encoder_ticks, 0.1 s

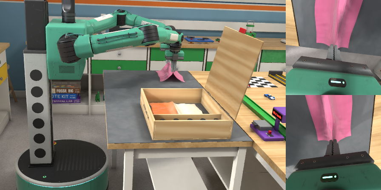R joints 103 2 -109 63 -67 75 -31, 684 74 79, 1 10 -100, 100 -5 1, 2. L joints 106 41 -113 78 -71 78 -60, 696 296 78, 0 -9 -100, -100 4 0, 2. Torso joints 464. Base. Camera 195 -1975 628, 14 93 -33, 99 -13 5
3217,2069,811,2760,1280,2900,1696,2,3254,2514,762,2933,1237,2932,1365,2,464,0,0,2048

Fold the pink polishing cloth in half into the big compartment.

3247,2068,829,2748,1299,2937,1690,0,3293,2509,764,2925,1260,2970,1362,0,465,0,0,2048
